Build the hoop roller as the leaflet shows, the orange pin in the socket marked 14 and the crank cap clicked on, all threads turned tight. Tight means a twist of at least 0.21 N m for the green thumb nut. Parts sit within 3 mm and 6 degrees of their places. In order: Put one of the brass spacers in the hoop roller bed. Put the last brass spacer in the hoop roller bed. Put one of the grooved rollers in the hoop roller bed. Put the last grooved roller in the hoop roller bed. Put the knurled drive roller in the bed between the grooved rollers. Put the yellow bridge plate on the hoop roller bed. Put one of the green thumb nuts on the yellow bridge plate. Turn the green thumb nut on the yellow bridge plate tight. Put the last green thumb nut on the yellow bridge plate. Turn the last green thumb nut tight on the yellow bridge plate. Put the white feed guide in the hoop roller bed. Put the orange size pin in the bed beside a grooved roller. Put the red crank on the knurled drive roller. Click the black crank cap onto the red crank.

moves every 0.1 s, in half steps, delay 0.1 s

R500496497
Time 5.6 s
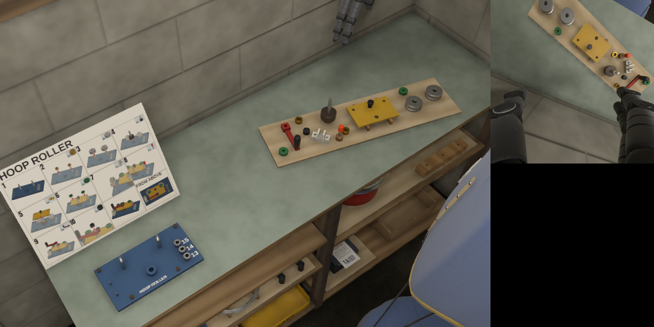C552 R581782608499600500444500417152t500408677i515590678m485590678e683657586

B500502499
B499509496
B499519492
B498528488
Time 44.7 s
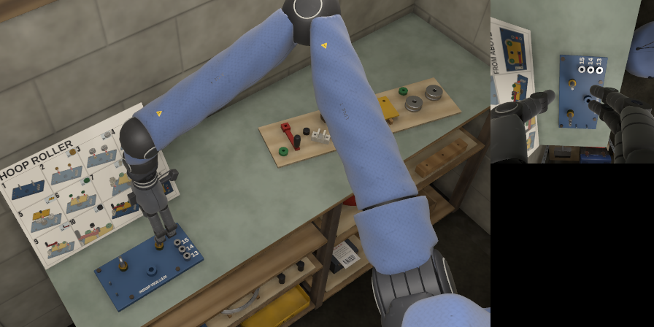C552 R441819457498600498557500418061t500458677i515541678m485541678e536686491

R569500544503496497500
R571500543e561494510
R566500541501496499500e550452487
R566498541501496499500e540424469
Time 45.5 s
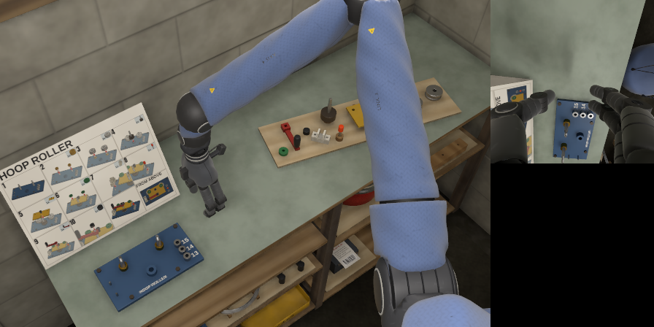C552 R471820476499600499562500422061t500458677i515541678m485541678e563673489

R611500573500494500500e582474486
R611500570501494499500e574472481
R610500568501494499500e568474478
R613500571501494499500e564474476
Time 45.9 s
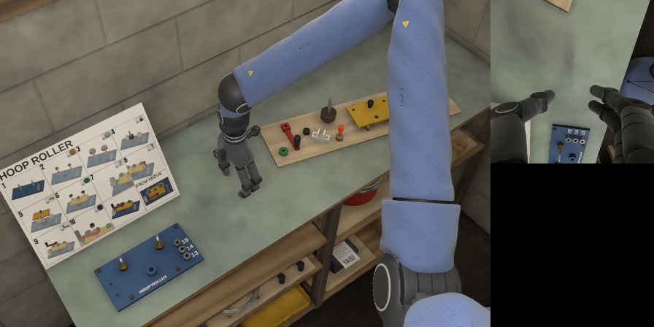C552 R493821491499600499566500425061t500458677i515541678m485541678e581666485

R611498573501494499500e557476478
R611500573501494499500e551480478
R610500571500494500500e547484479
R611500570500494500500
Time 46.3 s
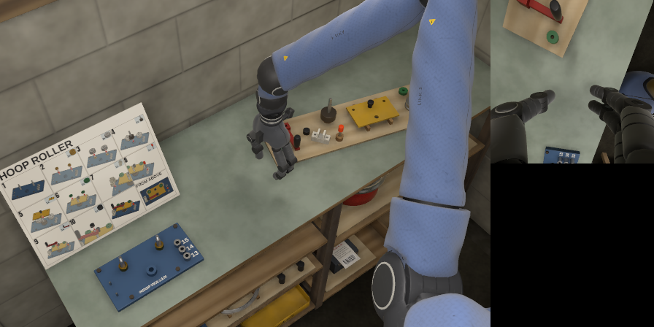C552 R516822507499600499569500428061t500458677i515541678m485541678e595660479

R613500571501494499500
R614500573503494500500
R610500571503494500500
R613500571501494499500
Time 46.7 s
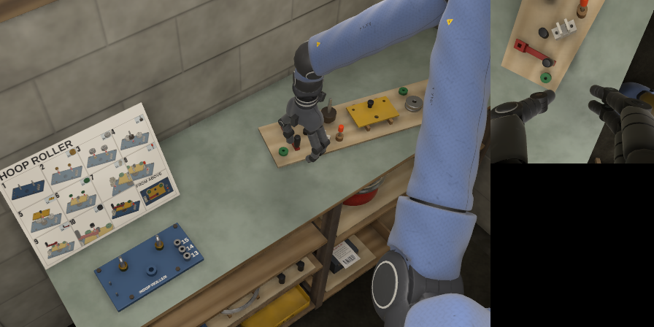C552 R542823524499600499573500431061t500458677i515541678m485541678e606656474

R610500571501494499500
R610502571501494499500
R610500571501494499500
R613500571501494499500
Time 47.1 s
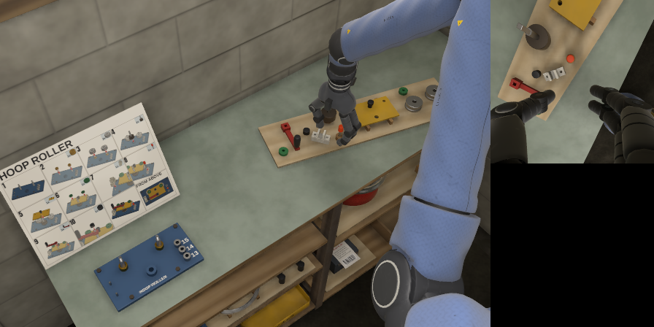C552 R562824537499600499575500434061t500458677i515541678m485541678e610656473

R610500571503494500500
R610500571503494500500e500522520
R611500570501494499500
R611500570501492499500
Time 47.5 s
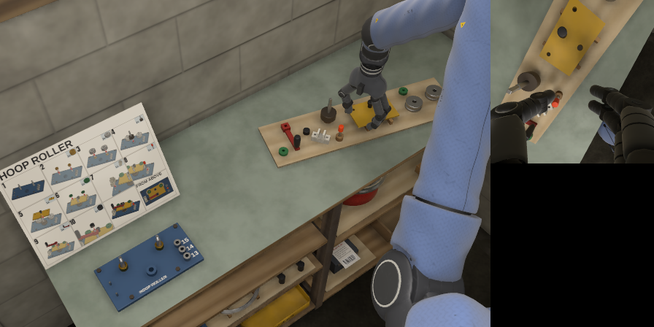C552 R586825553498600499578501438061t500458677i515541678m485541678e613659474

R609502570501494499500
R607500571503494500500
R604502568503494500500
R604506565501494499500
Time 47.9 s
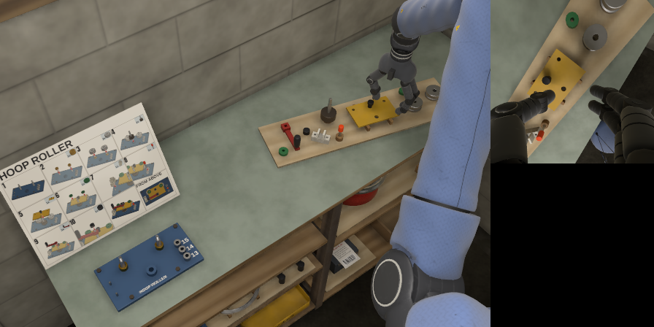C552 R609826568498600499581501442061t500458677i515541678m485541678e615665478

R593516560501494499500
R578532550
R554540534503498497500
R523538514
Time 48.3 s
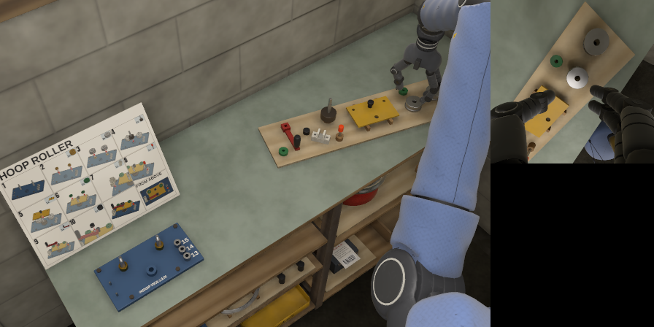C552 R629831581498600499583501445061t500458677i515541678m485541678e618676484

R504528501
hold
hold
hold
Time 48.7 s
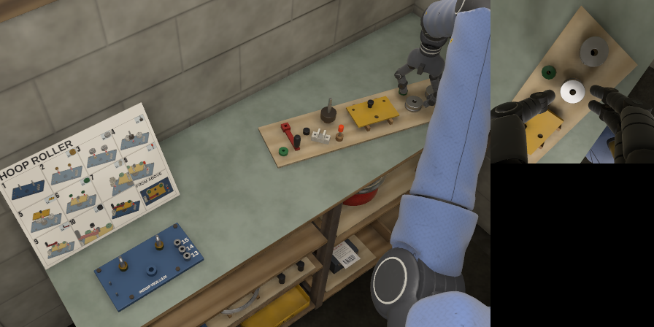C552 R632837583499600499584500445061t500458677i515541678m485541678e618681487

hold
hold
hold
R496498499
R493498499
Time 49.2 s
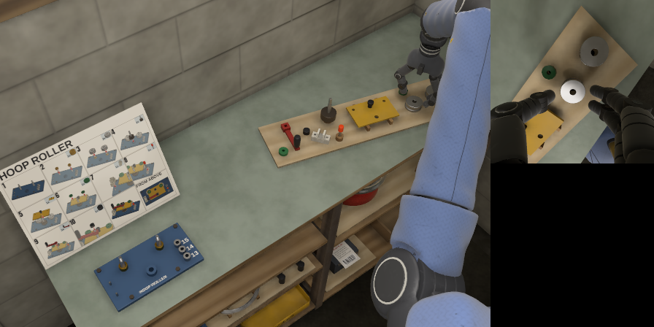C552 R632837583499600500584500445061t500458677i515541678m485541678e618681487

hold
hold
hold
R500474497
R500458497
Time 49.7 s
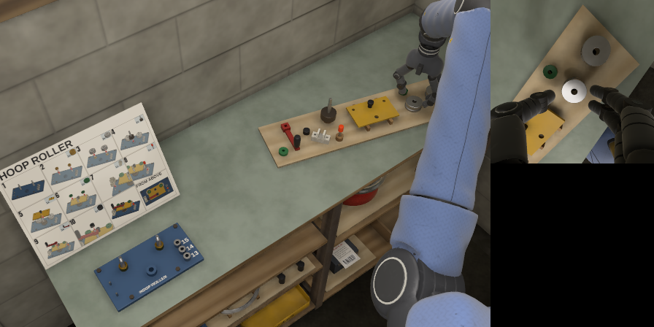C552 R631837583499600500584500445061t500458677i515541678m485541678e618681487

R500468497500498500500
R500498497
R500524497e510536516
R500532497e510540518
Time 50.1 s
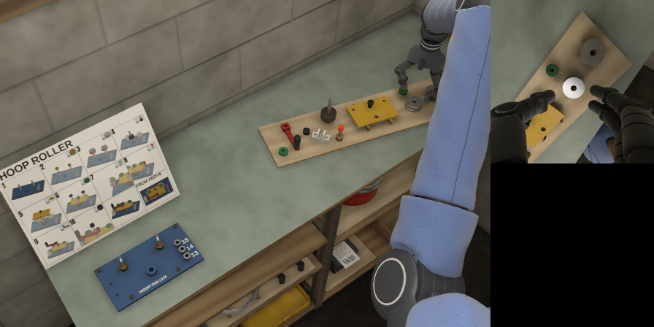C552 R631833583499600500584501446061t500458677i515541678m485541678e617678486

R500520497e501530516
hold
hold
hold
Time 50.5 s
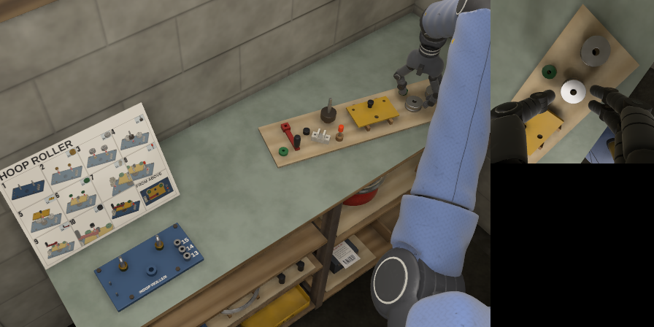C552 R631838583499600499584501446061t500458677i515541678m485541678e619681487

hold
hold
hold
hold
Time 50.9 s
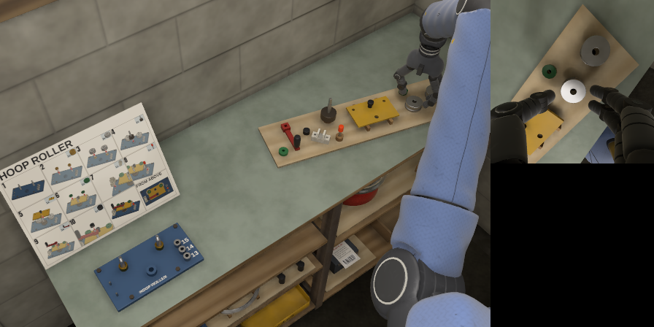C552 R631838583499600500584501446061t500458677i515541678m485541678e619681487

hold
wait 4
R499518499500498500500
R499540499
R499544499
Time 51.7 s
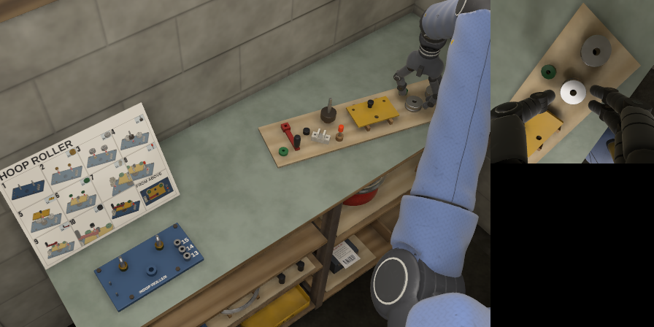C552 R631840583499600499585501447061t500458677i515541678m485541678e619682488

R500530497
R499514496
hold
hold
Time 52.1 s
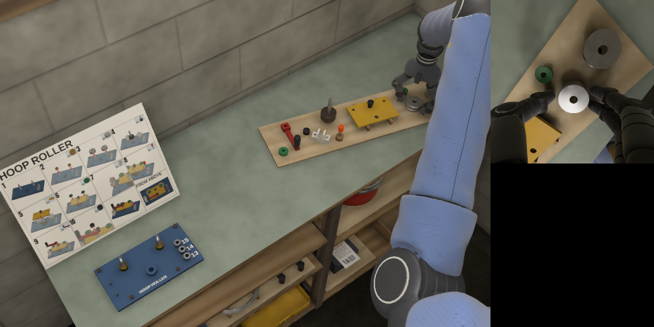C552 R631846583499600499585500447060t500458677i515541678m485541678e619687490

hold
Rt500505500i500495500m500495500
hold
Rt500505500m500495500
Rt500505500i500495500m500495500
